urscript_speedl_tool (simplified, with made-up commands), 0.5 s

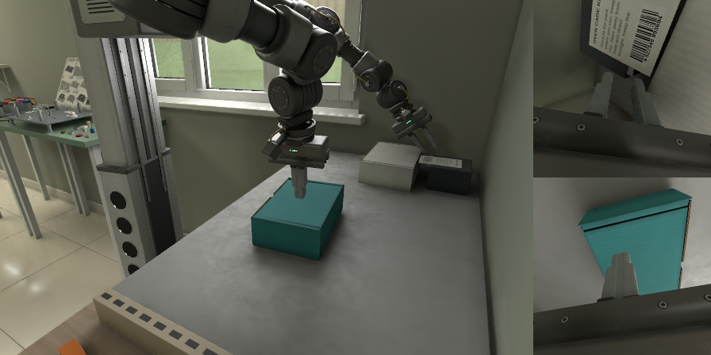R 61 286 598, 7 99 13, -91 1 40, 0. L 516 323 983, 56 77 -31, -67 64 38, 25. Base. Camera 1224, -1 39 92, 100 3 0

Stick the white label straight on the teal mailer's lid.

right: speedl(in_tool([0.000, -0.001, 0.001, 0.00, 0.00, 0.00]), a=5)
right: rq_move(255)
left: speedl(in_tool([0.000, 0.027, 0.004, 0.00, 0.00, 0.00]), a=5)
left: rq_move(196)
set_base([0.000, 0.000, 0.000])
